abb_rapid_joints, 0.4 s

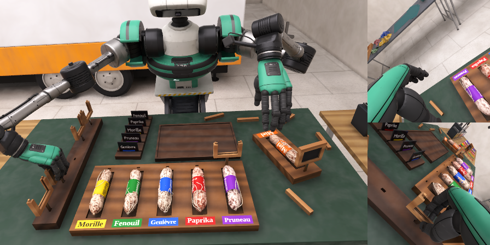R joints 90 36 -72 15 109 -109 -121, 554 -416 900, 0 4 -100, -24 97 4, 8, tips 16 33 124, 20 58 126, 4 55 125, -13 51 122, -28 53 110. L joints 90 47 -52 98 62 -94 39, 580 215 1110, 0 0 -100, -100 1 0, 96, tips 15 12 123, 21 -106 124, 4 -106 125, -13 -107 122, -28 -104 102. Torso joints 230. Base. Camera 1141 22 1485, -82 -2 -57, 1 100 -5
T_ROB_R: MoveAbsJ [89.6,36.3,-72.3,14.8,108.9,-108.5,-121.4], vmax, fine, tool0;
T_ROB_R: g_MoveTo 8.3;
T_ROB_R: Set_thumb [16.2,33.3,124.1];
T_ROB_R: Set_index [20.4,58.2,125.7];
T_ROB_R: Set_middle [4.2,55.0,125.0];
T_ROB_R: Set_ring [-12.6,50.9,121.7];
T_ROB_R: Set_little [-27.6,53.4,109.7];
T_ROB_L: MoveAbsJ [89.6,47.2,-52.4,97.9,61.6,-94.1,39.2], vmax, fine, tool0;
T_ROB_L: g_MoveTo 96.0;
T_ROB_L: Set_thumb [15.1,12.0,123.1];
T_ROB_L: Set_index [21.1,-105.7,124.2];
T_ROB_L: Set_middle [4.0,-106.2,125.3];
T_ROB_L: Set_ring [-12.5,-106.9,121.6];
T_ROB_L: Set_little [-28.1,-104.4,102.2];
Set_torso [229.6];
Set_base [0.0,0.0,0.0];

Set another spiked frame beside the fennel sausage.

T_ROB_R: MoveAbsJ [90.9,39.6,-71.0,21.0,109.1,-109.6,-116.7], vmax, fine, tool0;
T_ROB_R: g_MoveTo 0.0;
T_ROB_R: Set_thumb [17.3,57.5,114.9];
T_ROB_R: Set_index [19.9,43.5,120.0];
T_ROB_R: Set_middle [4.7,48.9,122.0];
T_ROB_R: Set_ring [-11.9,47.6,120.1];
T_ROB_R: Set_little [-27.5,53.4,109.7];
T_ROB_L: MoveAbsJ [89.6,47.3,-52.4,98.0,61.6,-94.2,39.2], vmax, fine, tool0;
